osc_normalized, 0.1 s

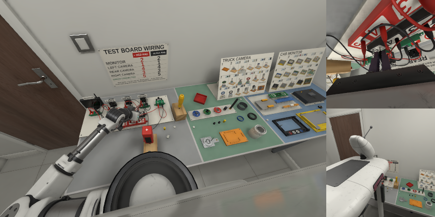R 692 67 63, 58 -34 -74, 51 86 0, 8. Base. Head -11 52. Camera 243 -15 655, 60 -12 -79, -20 -98 0

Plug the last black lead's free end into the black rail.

[0.003, -0.005, -0.008, 0.000, 0.000, 0.000, 1.00, 0.000, 0.000, 0.000, 0.000, 0.000]
